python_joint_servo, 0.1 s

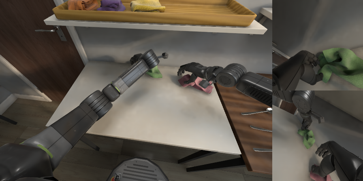R joints 81 56 -86 99 72 -27 11, 588 -181 95, 27 21 -94, 74 58 34, 40, tips 15 19 124, 21 74 125, 4 74 125, -13 75 121, -27 76 110. L joints 62 -1 -45 63 -11 -86 66, 685 73 67, 22 13 -97, -84 -48 -25, 31, tips 15 -25 124, 21 -71 125, 4 -72 125, -12 -71 122, -28 -73 109. Torso joints 234. Base. Head 8 46. Camera 121 9 535, 61 10 -78, 14 -99 -2
right.servo_j([1.416, 0.975, -1.498, 1.720, 1.249, -0.467, 0.193])
right.gripper.move(0.040)
right.move_thumb(0.015, 0.019, 0.124)
right.move_index(0.021, 0.074, 0.125)
right.move_middle(0.004, 0.074, 0.125)
right.move_ring(-0.013, 0.075, 0.121)
right.move_little(-0.027, 0.076, 0.110)
left.servo_j([1.081, -0.021, -0.789, 1.105, -0.189, -1.509, 1.148])
left.gripper.move(0.031)
left.move_thumb(0.015, -0.025, 0.124)
left.move_index(0.021, -0.071, 0.125)
left.move_middle(0.004, -0.072, 0.125)
left.move_ring(-0.012, -0.071, 0.122)
left.move_little(-0.028, -0.073, 0.109)
torso.move(0.234)
base.move(0.000, 0.000, 0.000)
head.move(0.141, 0.802)

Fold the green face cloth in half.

left.servo_j([1.132, -0.031, -0.811, 1.025, -0.139, -1.568, 1.223])
left.gripper.move(0.023)
left.move_thumb(0.016, -0.033, 0.122)
left.move_index(0.021, -0.065, 0.124)
left.move_middle(0.004, -0.068, 0.124)
left.move_ring(-0.013, -0.071, 0.122)
head.move(0.143, 0.802)
